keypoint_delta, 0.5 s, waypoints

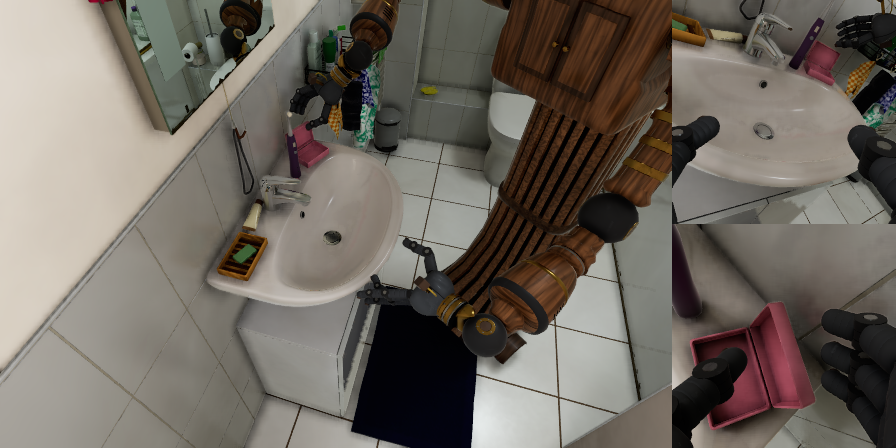R -112 689 1028, -69 71 -16, -51 -32 80, 48, tips 0 -34 145, 23 33 146, 0 32 147, -23 33 146. L 104 708 506, -62 11 78, 68 -41 60, 85, tips 0 53 145, 23 -97 134, 0 -51 147, -23 -97 134. Camera 818, -2 75 66, 100 3 0

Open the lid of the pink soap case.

R479500505521514513523523478t500507500i500494500m500494500r500494500 L500500500503499503497502497t500500500i500496496m500500500r500496496
